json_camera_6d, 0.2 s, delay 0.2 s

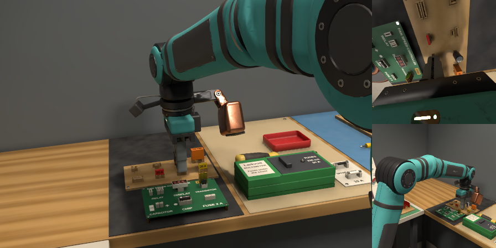R -10 89 835, 6 94 33, -20 -32 93, 3. Camera 391, -6 -94 -33
{"arm": {"position": [-0.010, 0.089, 0.835], "rotation": [-0.979, 0.120, -0.165, -0.195, -0.315, 0.929], "gripper": 0.003}}

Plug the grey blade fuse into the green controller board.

{"arm": {"position": [-0.009, 0.068, 0.821], "rotation": [-0.979, 0.121, -0.165, -0.195, -0.316, 0.928], "gripper": 0.000}}
